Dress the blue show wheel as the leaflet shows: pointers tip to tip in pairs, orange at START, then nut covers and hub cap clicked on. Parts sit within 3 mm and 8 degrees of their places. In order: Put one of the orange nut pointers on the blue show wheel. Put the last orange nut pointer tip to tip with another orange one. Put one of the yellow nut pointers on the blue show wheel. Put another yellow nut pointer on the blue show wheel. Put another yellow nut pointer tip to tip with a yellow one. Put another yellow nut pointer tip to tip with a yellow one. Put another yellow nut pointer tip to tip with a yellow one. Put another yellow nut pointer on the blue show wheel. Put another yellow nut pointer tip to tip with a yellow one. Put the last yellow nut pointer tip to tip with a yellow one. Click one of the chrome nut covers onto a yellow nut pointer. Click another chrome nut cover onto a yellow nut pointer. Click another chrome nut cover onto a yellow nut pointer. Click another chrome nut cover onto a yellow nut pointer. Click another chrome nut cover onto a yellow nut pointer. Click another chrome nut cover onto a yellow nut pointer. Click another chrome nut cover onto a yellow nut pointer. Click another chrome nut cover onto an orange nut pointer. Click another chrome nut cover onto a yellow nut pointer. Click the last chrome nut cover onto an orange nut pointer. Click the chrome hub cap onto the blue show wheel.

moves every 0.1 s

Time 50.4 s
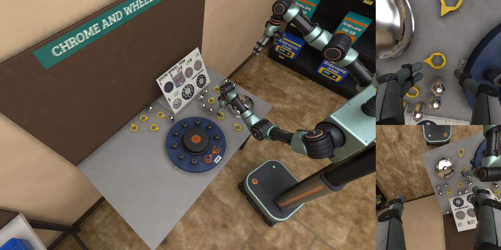C560 R608696489500600500417500444126t500425646i512574647m488574647e671661447 L559802454500600500448500414061t500540646i512461646m488461646e603752388

hold
hold
L503508501500498500500
L505517502500497500500
L505523501500497500500
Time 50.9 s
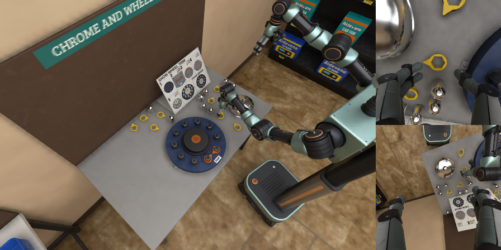C560 R608696489500600500417500444126t500425646i512574647m488574647e671661447 L560806454500600499450500413061t500540646i512461646m488461646e604752388

L504525501
L503523500501499500500
L502518500
L501511499
